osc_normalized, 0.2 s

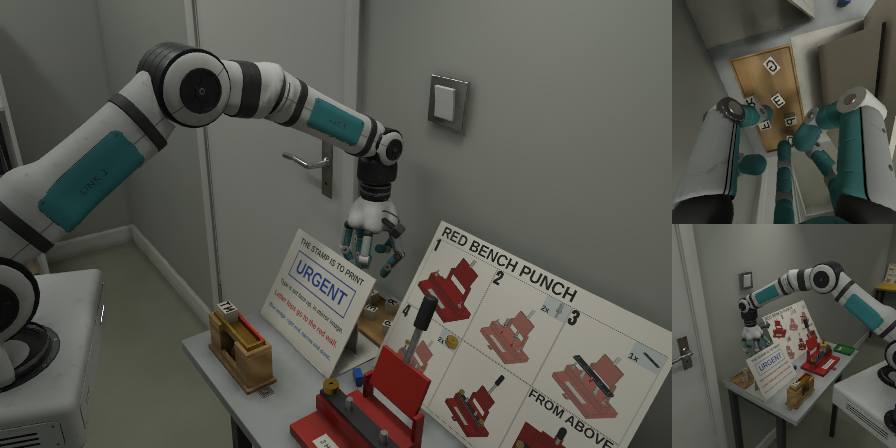R 654 264 127, -6 -5 -100, -69 73 0, 34, tips 0 -35 146, 25 -8 108, 12 16 147, -11 16 147, -26 -9 108. Base. Camera 322 -639 687, 25 86 -44, 96 -27 2

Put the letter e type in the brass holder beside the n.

[0.007, -0.024, -0.149, 0.057, -0.048, -0.030, 0.57, 0.000, 0.000, 0.000, 0.000, 0.000, 0.000, 0.000, 0.000, 0.000, 0.000, 0.000, 0.000, 0.000, 0.000, 0.000, 0.000, 0.000, 0.000]
